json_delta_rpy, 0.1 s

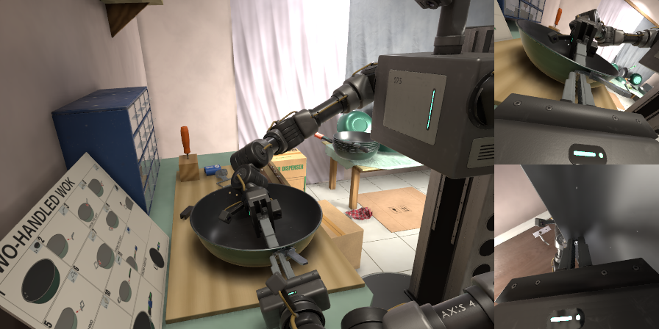R 573 222 86, -5 96 -29, -16 -29 -94, 8. L 571 254 74, -2 -100 1, -97 2 23, 7. Base. Camera 700 728 475, -15 -92 -36, -98 18 -5

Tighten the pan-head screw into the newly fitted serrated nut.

{"right": {"position": {"x": -0.3, "y": 0.2, "z": 0.1}, "rotation": {"roll": 0.2, "pitch": 0.0, "yaw": 0.0}, "grip": 0.16}, "left": {"grip": 0.00}}
